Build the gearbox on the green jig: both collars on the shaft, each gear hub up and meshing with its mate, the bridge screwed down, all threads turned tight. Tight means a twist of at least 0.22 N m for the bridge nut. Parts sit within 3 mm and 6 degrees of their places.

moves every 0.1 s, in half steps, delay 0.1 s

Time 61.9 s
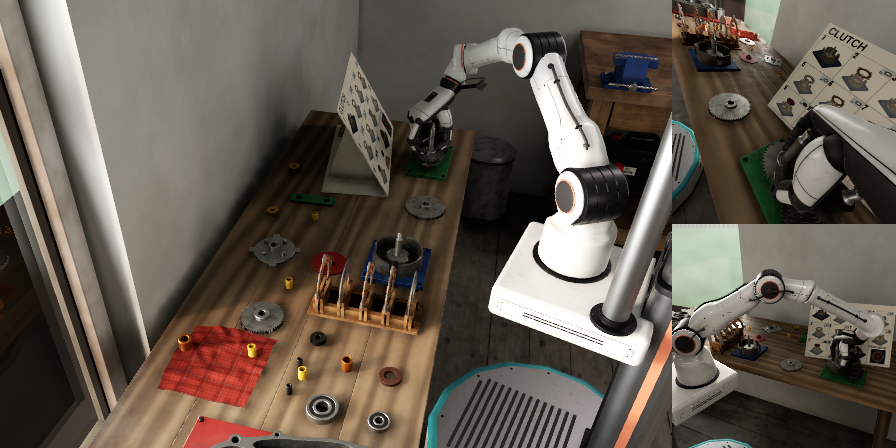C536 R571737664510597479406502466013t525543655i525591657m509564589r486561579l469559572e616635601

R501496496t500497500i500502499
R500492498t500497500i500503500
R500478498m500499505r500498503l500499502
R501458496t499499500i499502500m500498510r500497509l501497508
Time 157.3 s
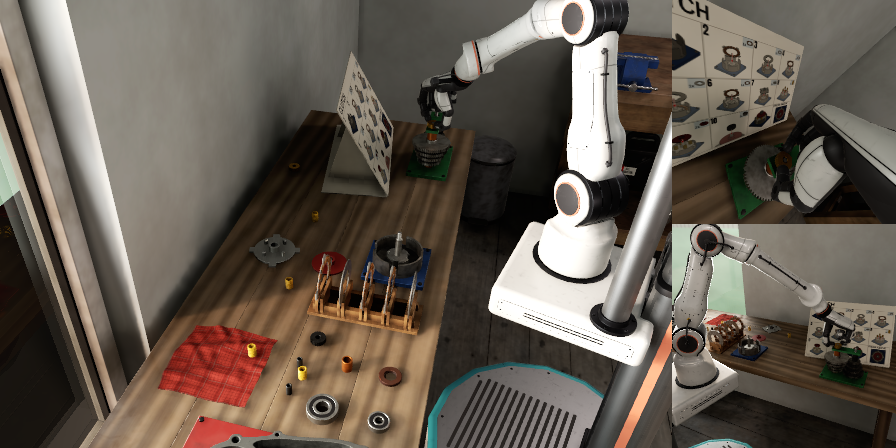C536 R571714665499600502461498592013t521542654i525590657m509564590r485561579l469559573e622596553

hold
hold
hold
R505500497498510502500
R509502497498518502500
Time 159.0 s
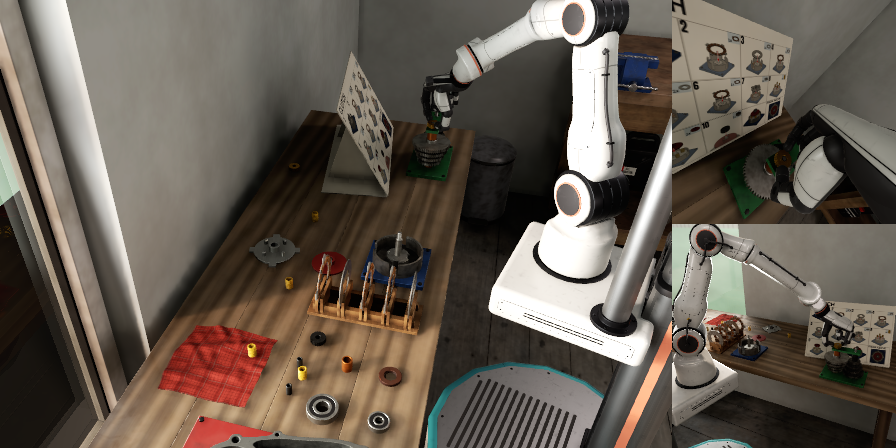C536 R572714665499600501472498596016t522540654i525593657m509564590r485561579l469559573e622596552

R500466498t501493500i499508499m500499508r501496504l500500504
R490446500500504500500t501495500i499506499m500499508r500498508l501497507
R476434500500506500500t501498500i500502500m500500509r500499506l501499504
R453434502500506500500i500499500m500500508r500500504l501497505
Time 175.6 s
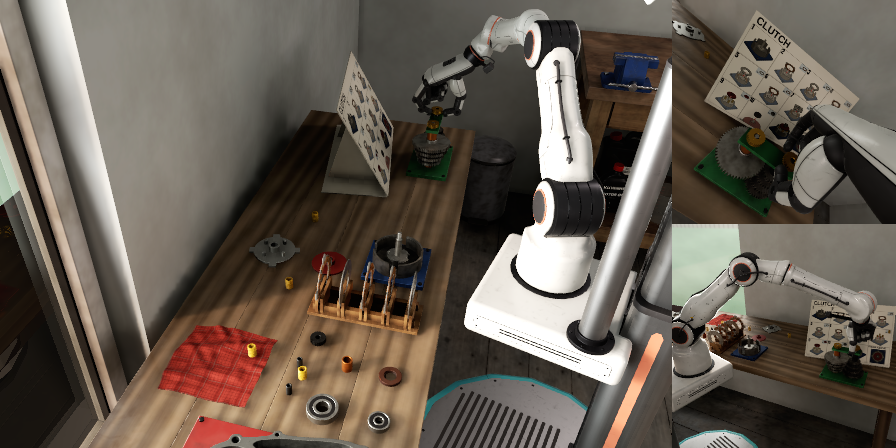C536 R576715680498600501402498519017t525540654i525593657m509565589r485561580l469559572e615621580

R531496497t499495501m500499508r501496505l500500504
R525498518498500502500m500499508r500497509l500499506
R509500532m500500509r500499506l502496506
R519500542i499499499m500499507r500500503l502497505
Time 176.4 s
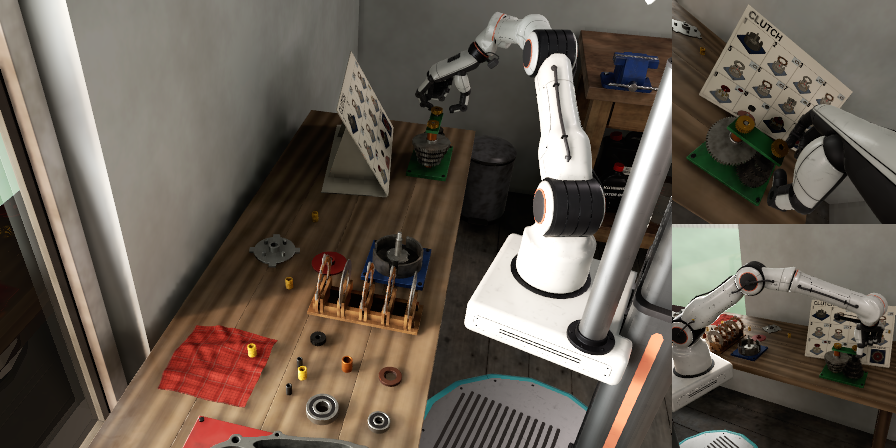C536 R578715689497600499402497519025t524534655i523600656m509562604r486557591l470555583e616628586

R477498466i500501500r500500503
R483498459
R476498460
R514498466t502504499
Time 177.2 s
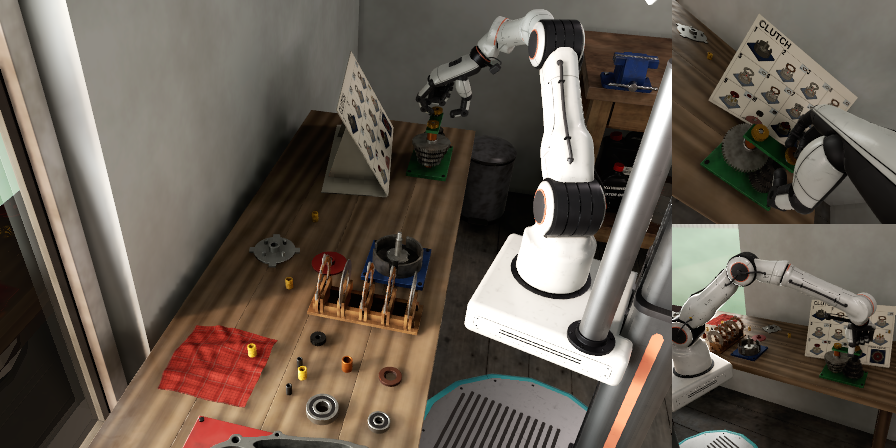C536 R579715681497600500402497519026t524534654i524602657m509562605r486557594l470555584e616620580

R526500539t500499500
R489500531i500492498
R442498517i501490498
R445498489
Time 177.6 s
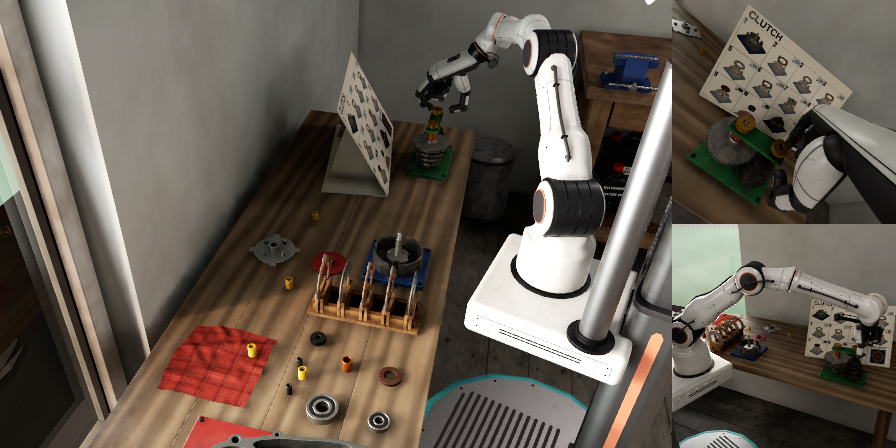C536 R578715689497600500402497519026t524534654i524599656m509562605r486557594l470555584e616628586

R477498466i500501500
R483496457
R476496460t502503500
R514498466
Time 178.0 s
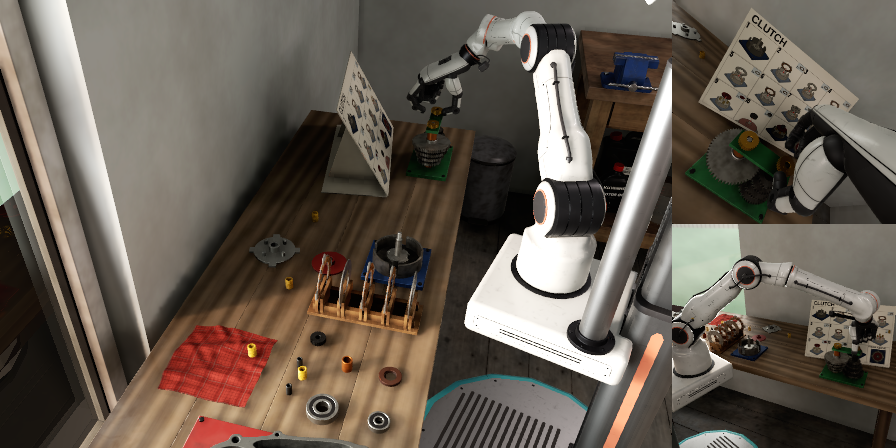C536 R572715683498600500402498520028t523531655i524599656m509562605r486557594l470555584e613624582

R560498480t501505499
R558498506t500501500
R522498528
R518500539t499499500
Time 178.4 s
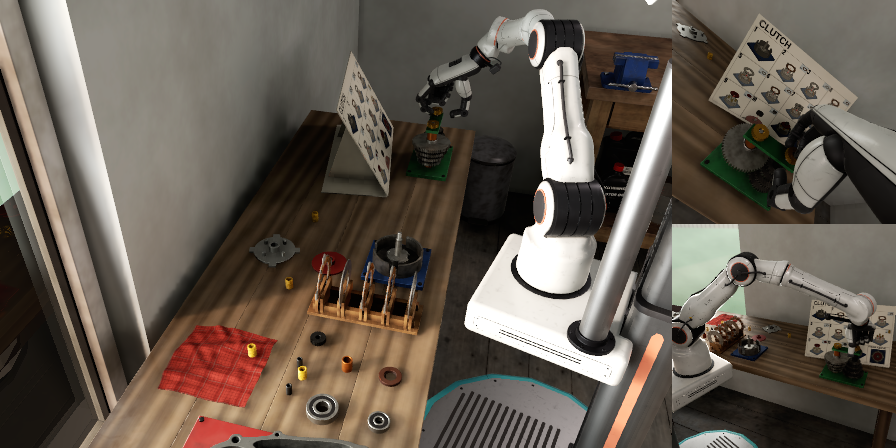C536 R579715681497600500402497519026t524535655i524602656m509562605r486557594l470555584e616620580

R526500539
R489500531i500493499
R443500515i501490499
R445498489
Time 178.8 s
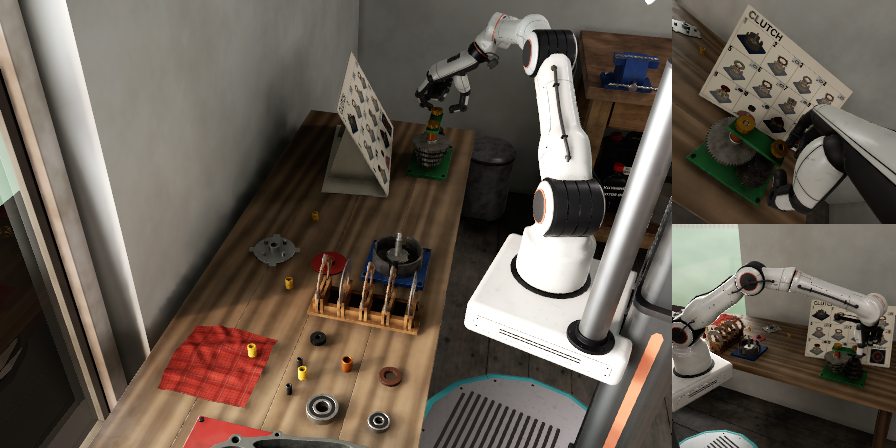C536 R578715689497600500402497519025t523534655i523600656m509562605r486557594l470555584e616628586

R475496467i500501500
R483496459
R476496460t503503500
R516498466
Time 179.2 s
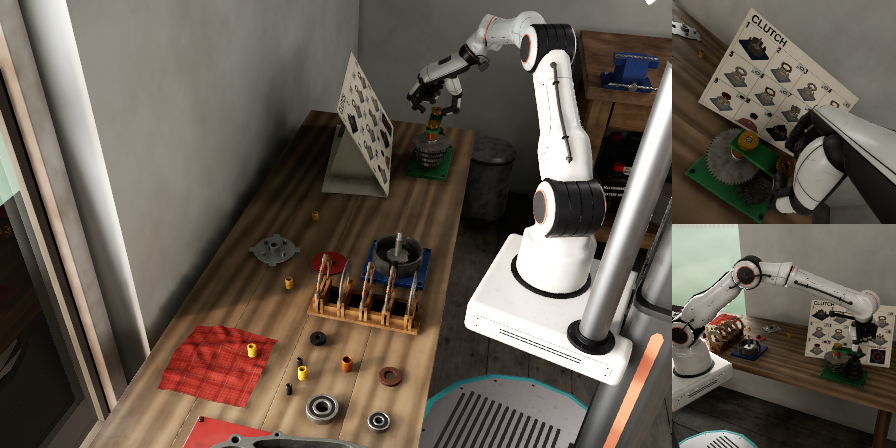C536 R572715683498600500402498520029t522530655i524599656m509562605r486557594l470555584e613624582

R562498480t501505499
R558498506t500502499
R524498528t499500500
R518500539
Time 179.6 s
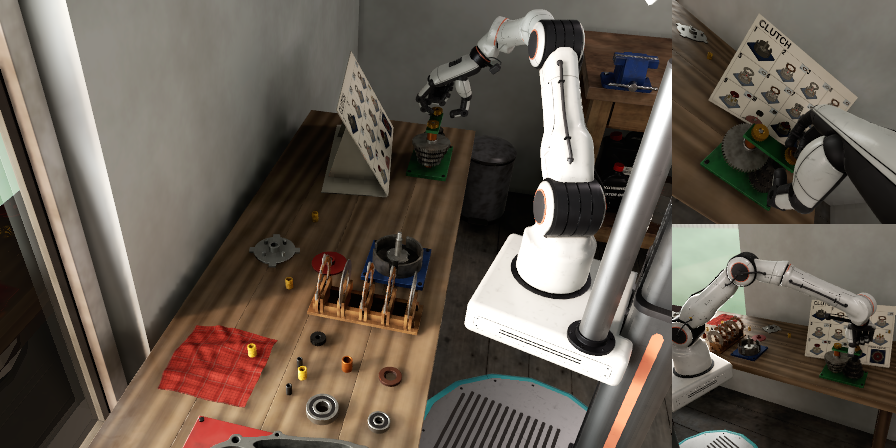C536 R579715681497600500402497519026t524535654i524602657m509562605r486557594l470555584e616620580

R526500539i500496499
R489500529t500499500i500492499
R443500515i501490498
R445498489
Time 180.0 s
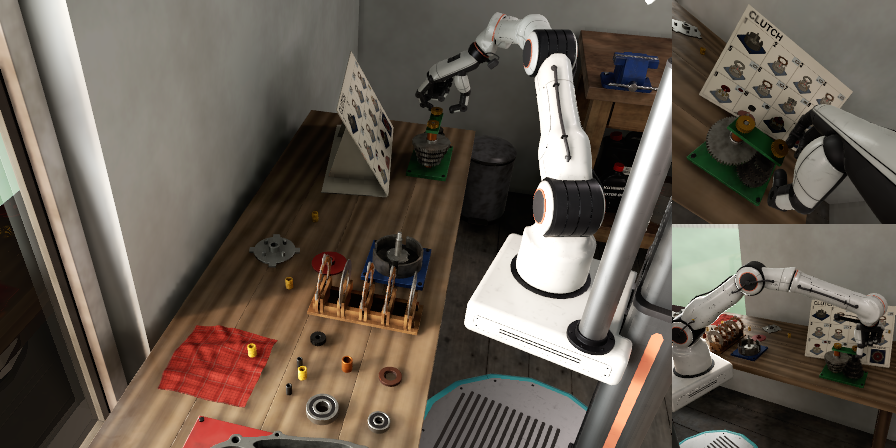C536 R578715689497600500402497519025t523534655i523599657m509562605r486557594l470555584e616628586

R477498466i500501500
R483496457
R476496460t502503499
R515498468t502504499
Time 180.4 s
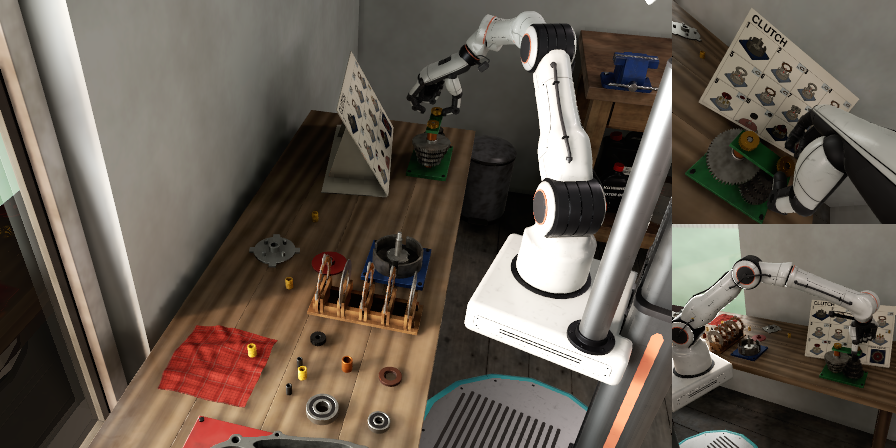C536 R572715683498600500402498520028t523530655i524599656m509562605r486557594l470555584e613623582

R562498480t501505499
R556498505t500501500
R520498528
R518500539
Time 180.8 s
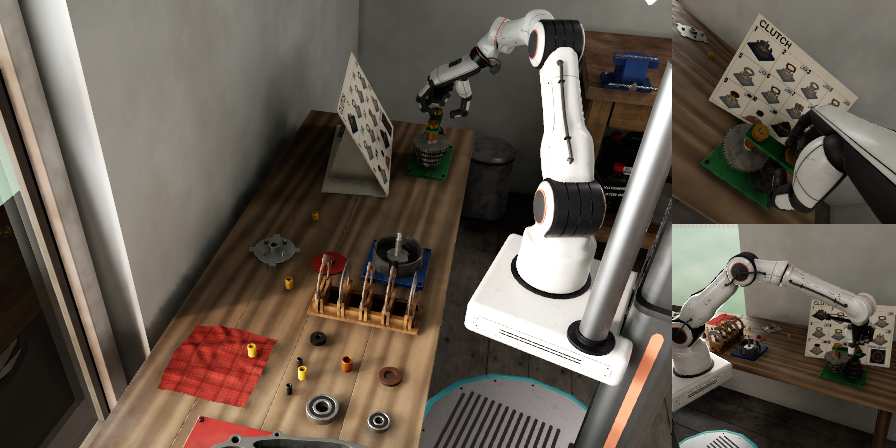C536 R579715680497600501402497519025t524535654i524601657m509562605r486557594l470555584e616620580

R526500541
R489500531t500499500i500493498
R443500515i501491498
R445498489
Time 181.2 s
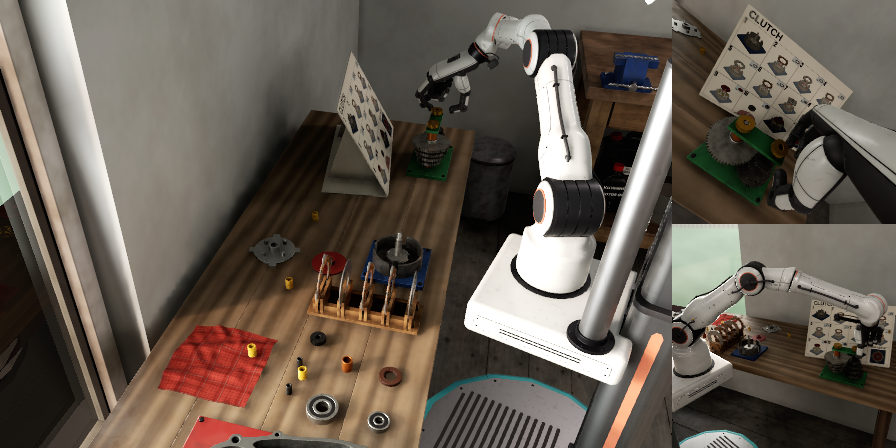C536 R578715689497600500402497519025t524534654i523599656m509562605r486557594l470555584e616628586

R477498466i500500501
R483496457t501502500
R476496460i500502500
R515496468t502504500
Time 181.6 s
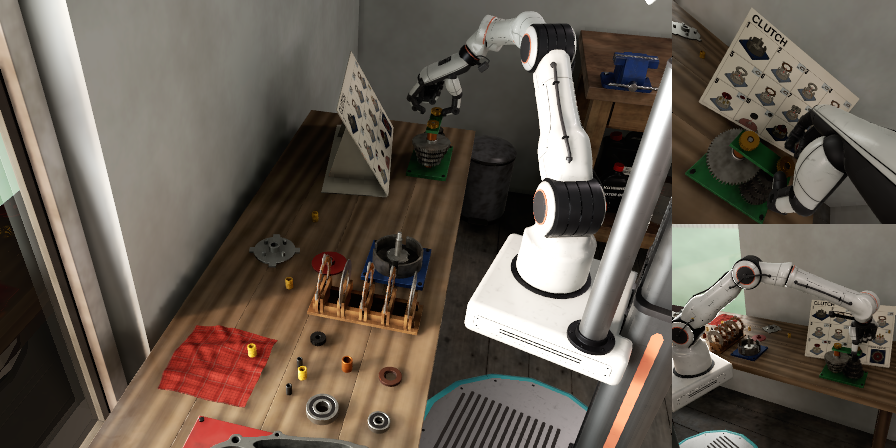C536 R572715683498600500402498520028t523530655i524598657m509562605r486557594l470555584e613623582

R562498480t501505499
R556498505t500502499
R522498528t499500500
R518500539
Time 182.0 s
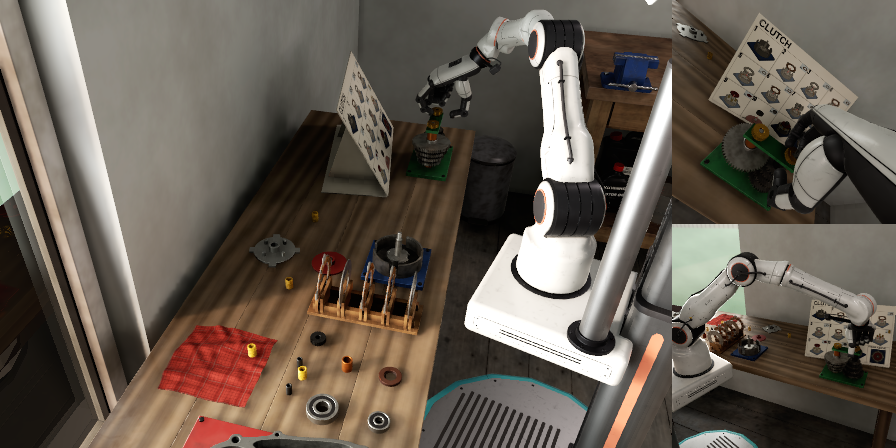C536 R580715680497600500402497519026t524535654i524602657m509562605r486557594l470555584e616620580

R530500539t500499500i500496499
R507500534t500499500i500492499
R476500524i500489498
R470498511i500494499
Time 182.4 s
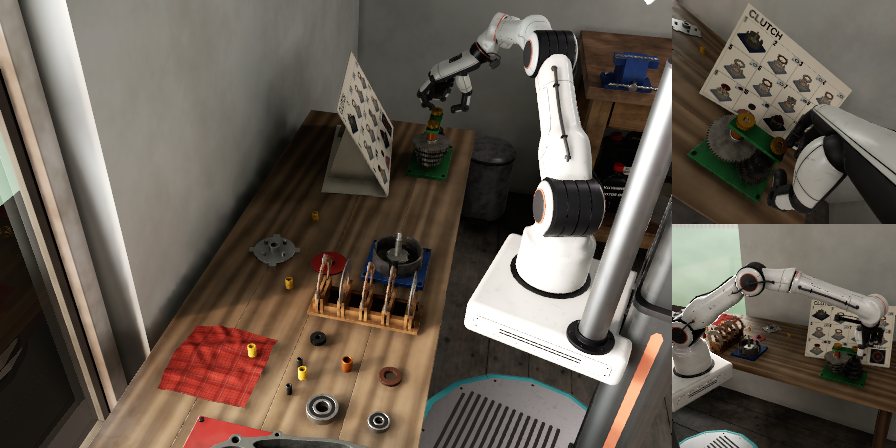C536 R581715689497600500402497519025t524534655i523599656m509562605r486557594l470555584e617628586

Ri500501500
hold
hold
hold
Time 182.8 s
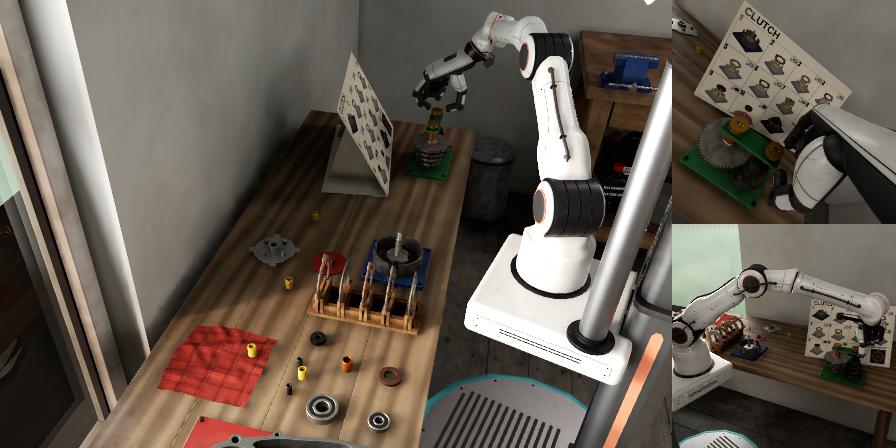C536 R578715690497600500402498520025t523534655i524599656m509562605r486557594l470555584e615630588

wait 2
R481498495500500498500
R465498488
R472498473502500498500
R492498462
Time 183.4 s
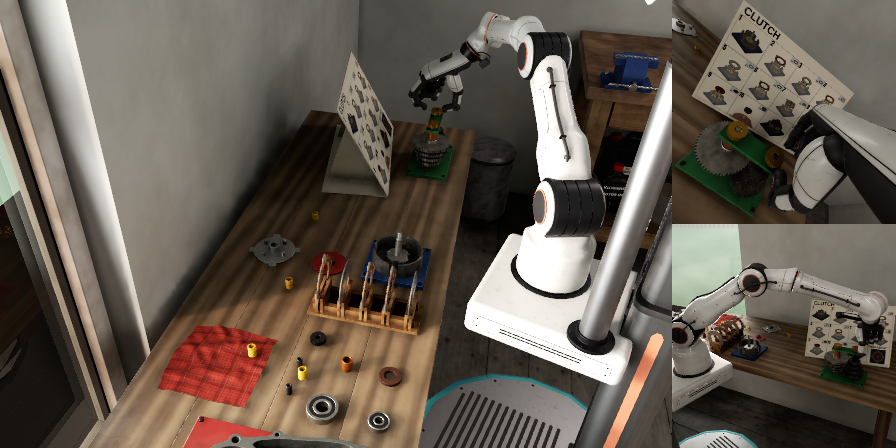C536 R574715690498600500402498519025t523534655i524599656m509562605r486557594l470555584e613629587

R483498457
R477498458t503503499
R514498466t503505499
R560498480t502506498
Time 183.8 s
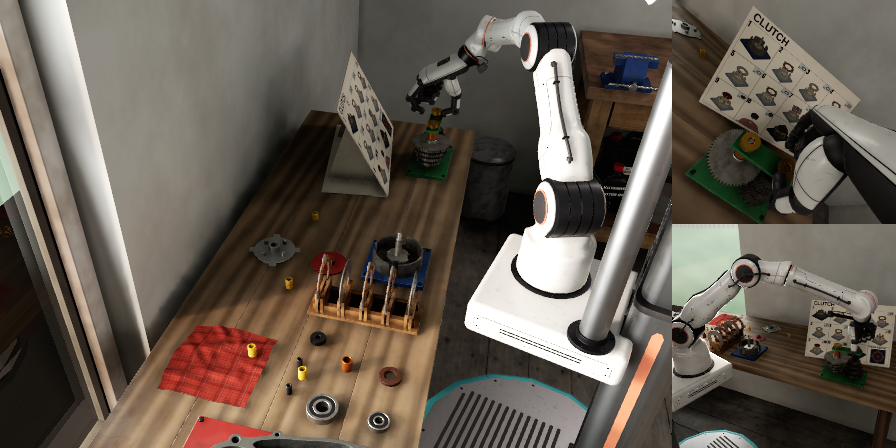C536 R572715682498600501402498520029t523530656i524599656m509562605r486557594l470555584e613622581

R558498506t500502500
R522498528t499499500
R520498540
R528498539
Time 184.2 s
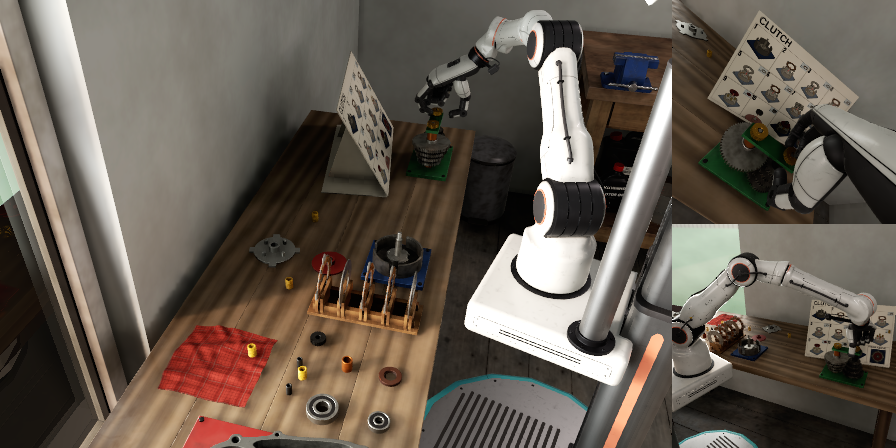C536 R579715682498600501402498519026t524535654i524602657m509562605r486557594l470555584e616622581

R489500531i500494498
R442500517i501491498
R445498489
R479496466i500500501
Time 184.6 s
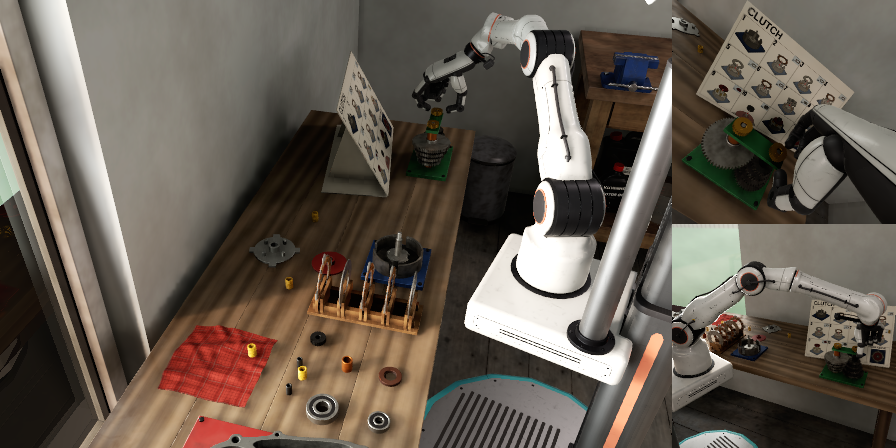C536 R576715689498600500402498519025t523534654i524599656m509562605r486557594l470555584e614629586

R483496457i500502501
R476496460t503503500
R513498468t503505499
R560498480
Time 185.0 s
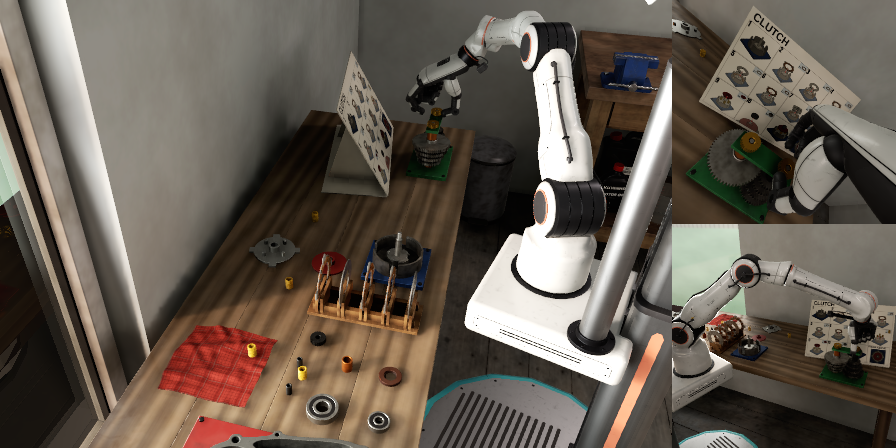C536 R572715682498600501402498520029t523530655i524599657m509562605r486557594l470555584e613622581

R556498505t500502500
R524498528t499499500
R520500540
R526498539i499496499
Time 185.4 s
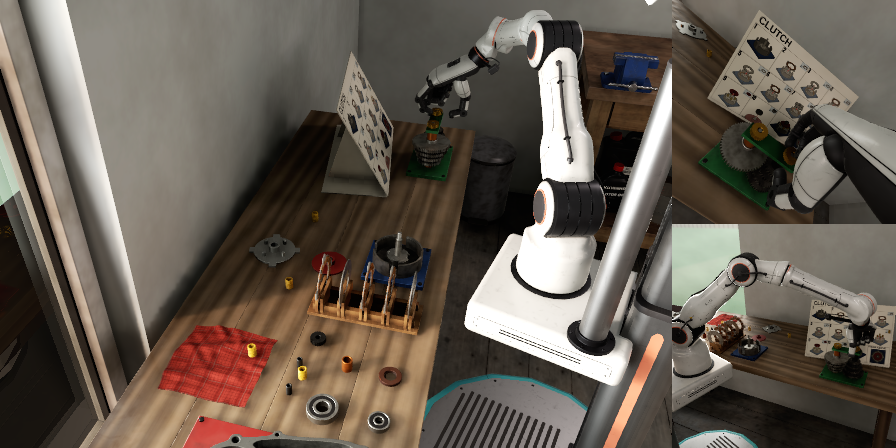C536 R579715682498600501402498519026t524535655i524602657m509562605r486557594l470555584e616622581

R489498531
R442500517i501491497
R445498489i500497499
R477496466i500501500
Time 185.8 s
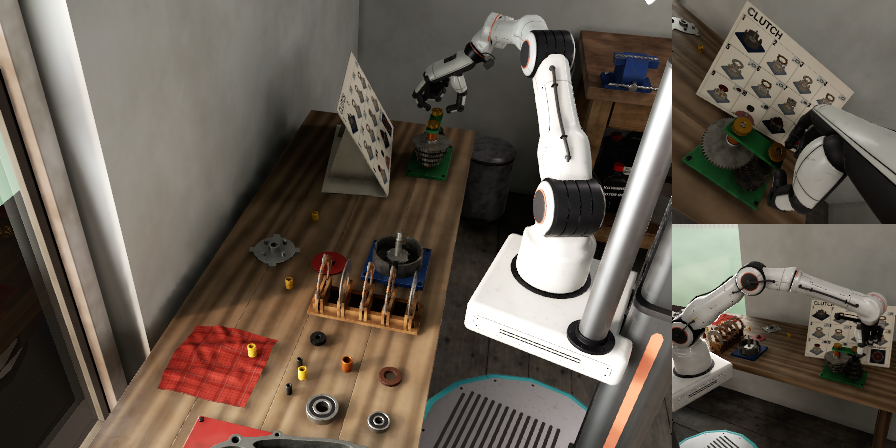C536 R576715689498600500402498519025t524534654i524598656m509562605r486557594l470555584e614629586

R483496457
R477498458t503503500
R514498466t503505499
R560498482t501506499
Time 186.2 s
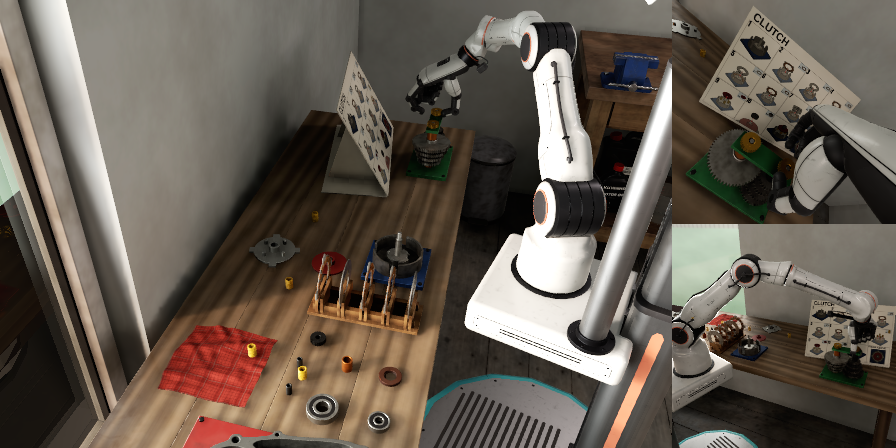C536 R572715682498600501402498520029t523530655i524599656m509562605r486557594l470555584e613622581

R556496507t500502499
R524498528t499499500
R520500540
R526498539i499496499
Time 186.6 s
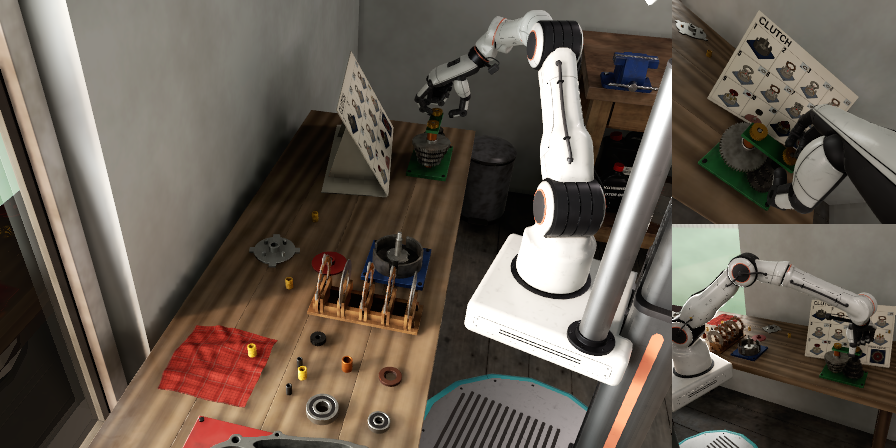C536 R579715682498600501402498519026t524535654i524603657m509562605r486557594l470555584e616622581

R489498529i500493499
R443500515i501491499
R447498489i500497500
R477498466i500501500
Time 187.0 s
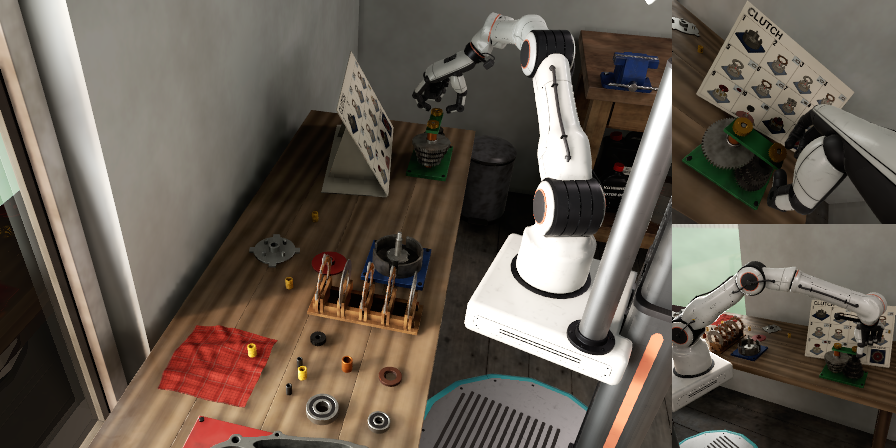C536 R576715689498600500402498519025t524534655i524598656m509562605r486557594l470555584e614629586

R483496457
R477496458
R514498466t502505499i500501500
R560498480t501506499
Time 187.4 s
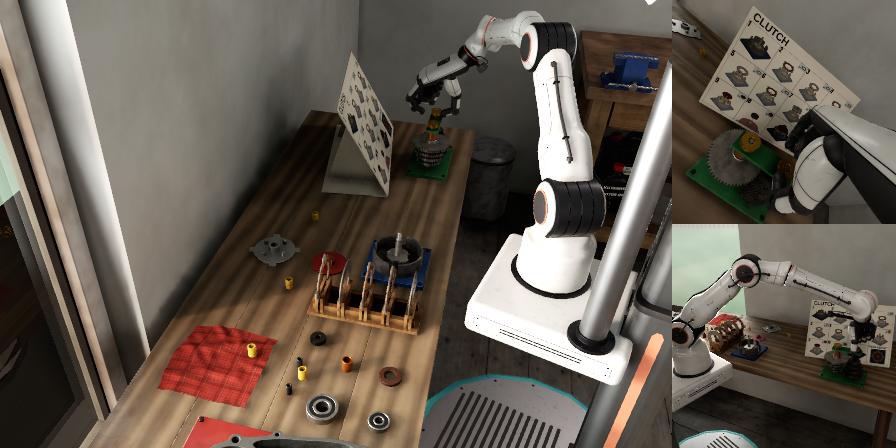C536 R572715682498600501402498520029t523530656i524599656m509562605r486557594l470555584e613622581

R558496506t500502499
R524498528t500499500
R520500540
R526498539i500496499
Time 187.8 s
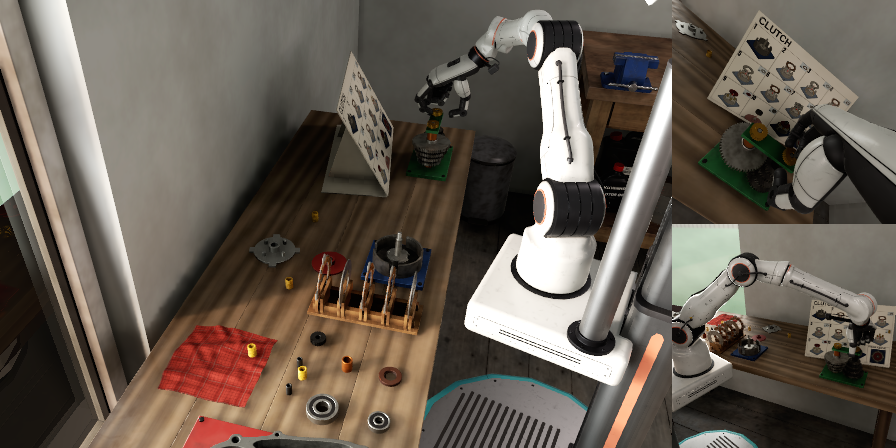C536 R579715682498600501402498519026t524535654i524603657m509562605r486557594l470555584e616622581

R489498529i500493499
R445500515i501491498
R447498489i500497499
R477496468i500501500
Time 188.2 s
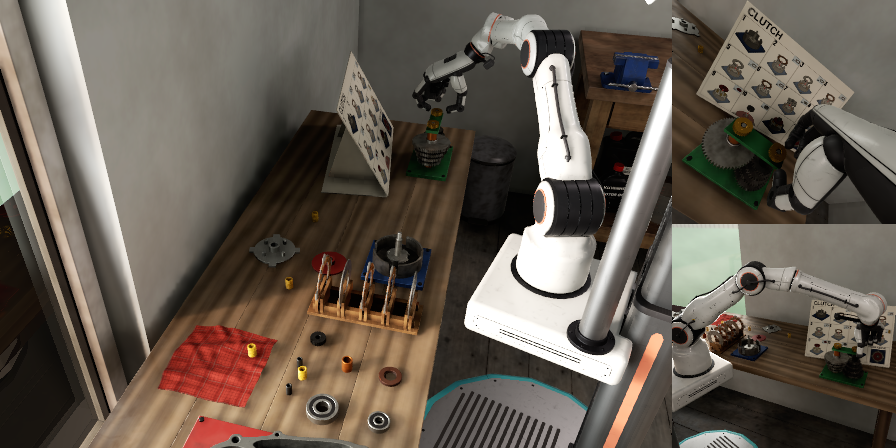C536 R576715689498600500402498519025t524534655i524598656m509562605r486557594l470555584e614628586

R483496457
R473498457t502504499
R496498463
R529496474t501506498
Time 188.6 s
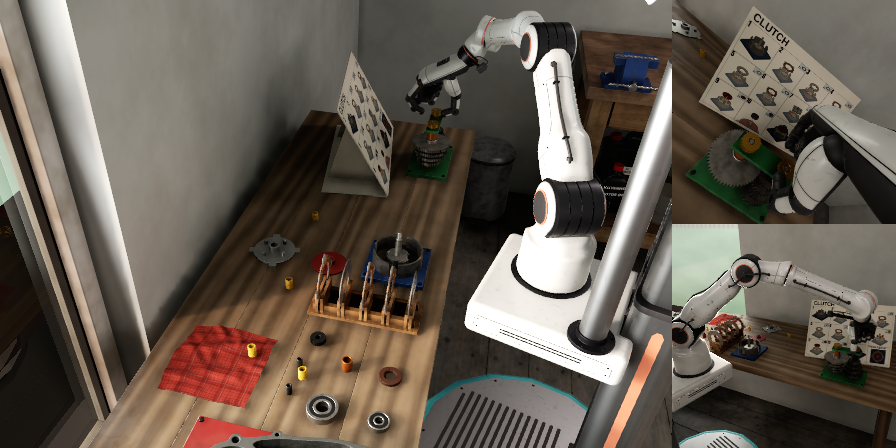C536 R571715682498600501402498520029t524530656i524599656m509562605r486557594l470555584e612622581

R536494502t500502500
R520494528t499500500
R510496528
R504496515t500499500
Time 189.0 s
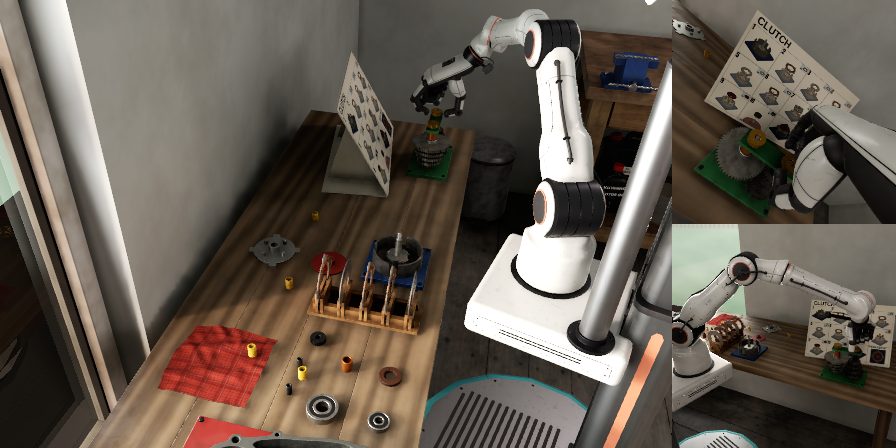C536 R575715681498600502402498519024t524535654i524599656m509562605r486557594l470555584e614621581

R501496504
hold
hold
hold
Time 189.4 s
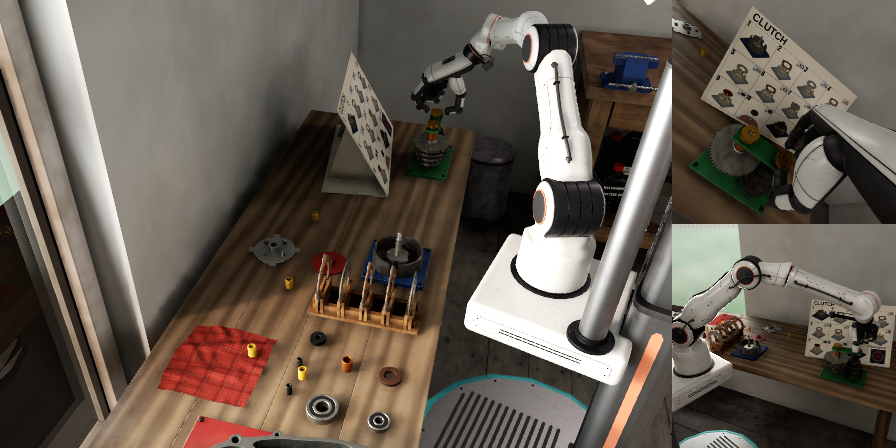C536 R576715684499600501402498520025t524534654i524599656m509562605r486557594l470555584e615624582

Rt500504500i500498500
Rt501509500i501492500
Rt500512500i501489500
Rt500509500i501488500
Rt500497500i500499500
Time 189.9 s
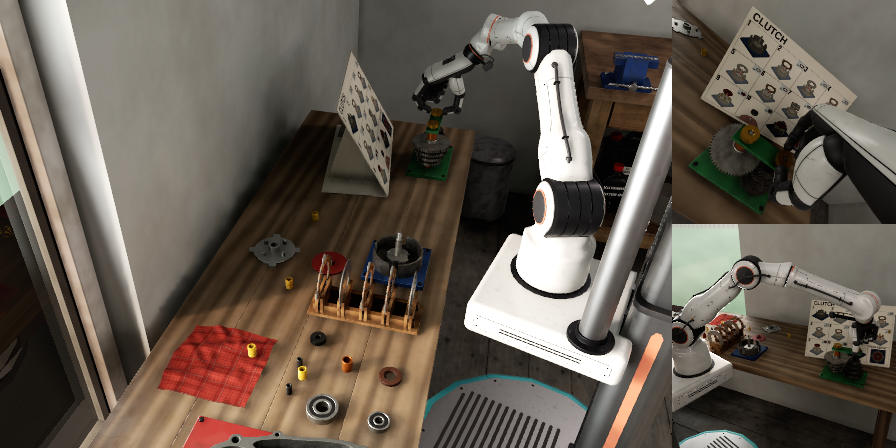C536 R576715684499600501402498520014t524542655i524593657m509562605r486557594l470555584e615623582

Rt500501497i501494496m500500498r500500498l501500498
R502500498t501509495i502488493m500499495r500500496l501501496
Rt501515494i503483492r500500496
Rm500500495r500500496l501501496
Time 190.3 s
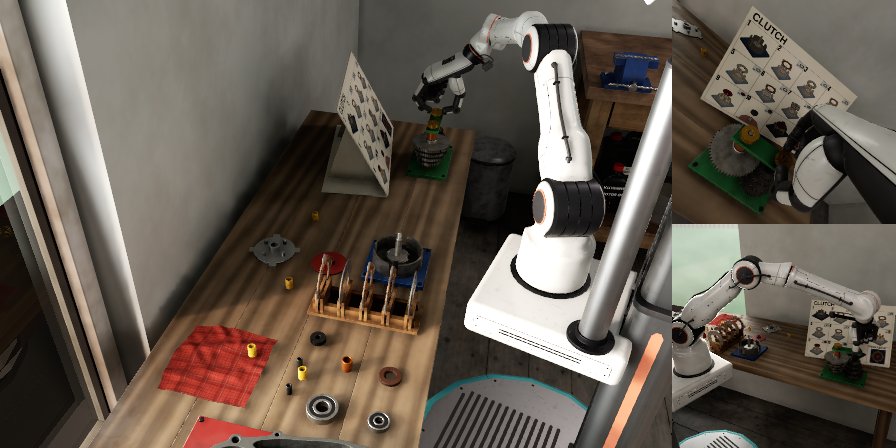C536 R576715684499600501402498520013t524542653i525591656m509562603r486557592l470556582e614624582

R503496496500506500500t502517494i503482493m500500495r500500496l501501497
R502496498500512500500r500500496l501501497
R502498498500518500500i503482492m500500496r500501496l500501497
R504498499502524500500m500500496r500501496l500500497
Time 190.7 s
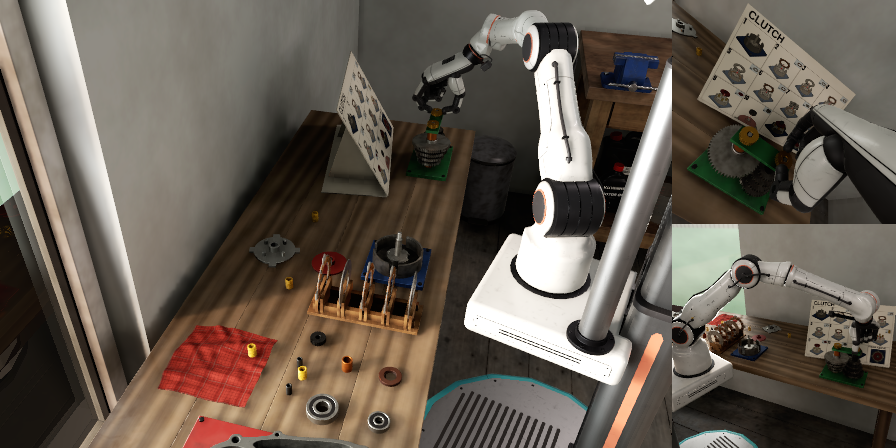C536 R576714684499600500403499524012t524542654i525590656m509562596r486557587l470557578e614622581

R505498497502526500500m500500496r500501496l500501497
R505498497502526500500m500501496r500501496l500501497
R504498499500526500500
R504498499500526500500m500502498r499502498l500501498
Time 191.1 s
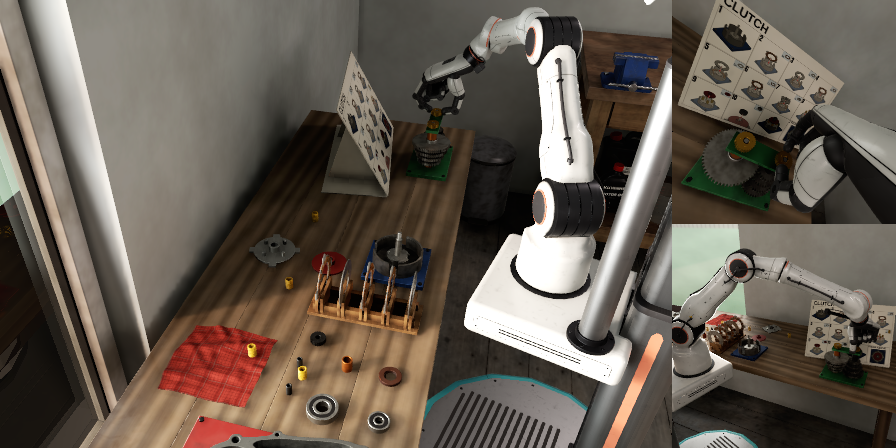C536 R576714684499600501409499541012t523542654i525590656m509562591r486558582l470558574e614617577

R504498499502526500500
R505498497502526500500
R504498499502526500500t504517493r500502499
R506498499502526500500
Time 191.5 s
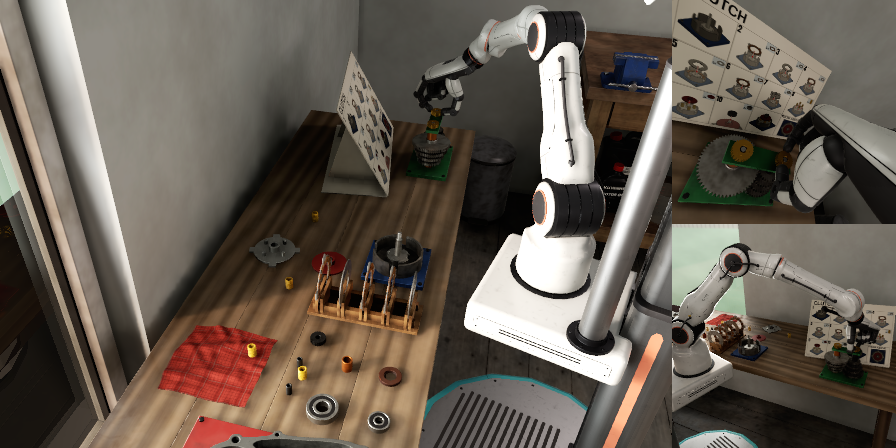C536 R576715684499600501418499558013t523542654i525590656m509564589r486560580l469559572e613613572

R506498499502526500500
R506498499502526500500
R506498499502520500500
R506498499500514500500
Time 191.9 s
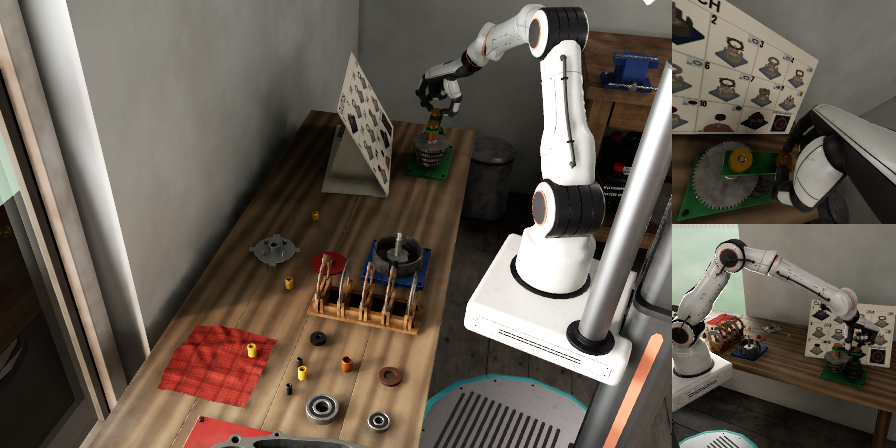C536 R576715684499600501430498571013t522542654i525590657m509564589r486561579l469559572e612610568

R506498499500510500500
R506498499502510500500
R507498497502512500500
R506498499500512500500
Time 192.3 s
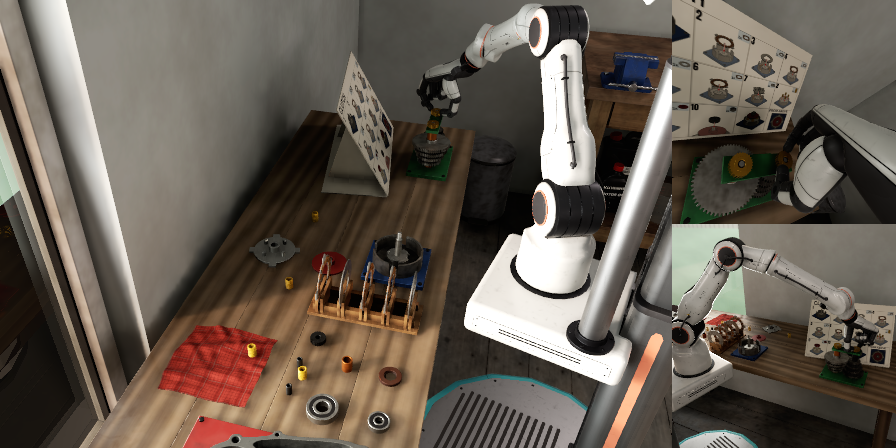C536 R576715684499600502436498576013t522542654i525590657m509564589r486561579l469559572e612609567

R506498499500510500500
R508498499500510500500
R508498499500512500500t507517493
R500498498500500500500
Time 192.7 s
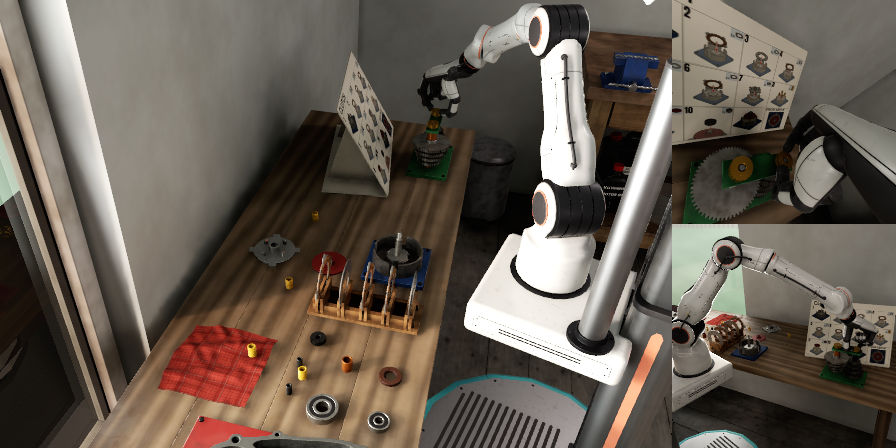C536 R576715684499600501440498580013t521542654i525590657m509564589r486561579l469559572e611608566

hold
hold
hold
hold
R507498497502510500500
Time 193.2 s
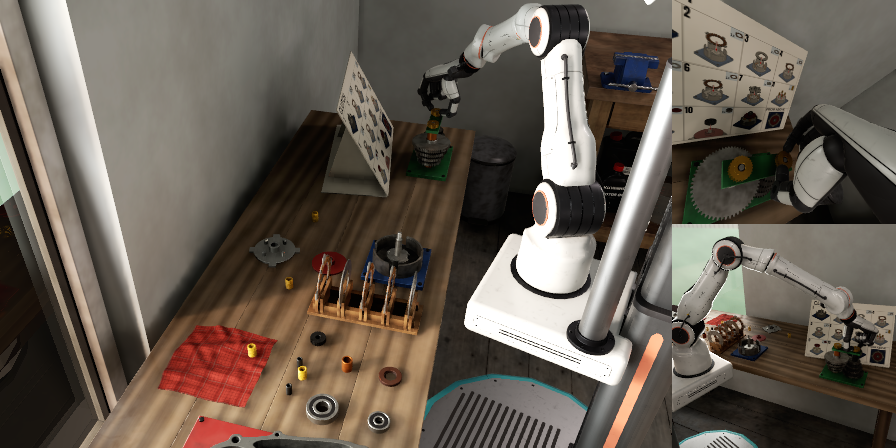C536 R576714684499600501440499580013t522542654i525590657m509564589r486561579l469559572e611608566

R509498495502518500500
R509498495502520500500
R507498495500518500500
R507498495500512500500
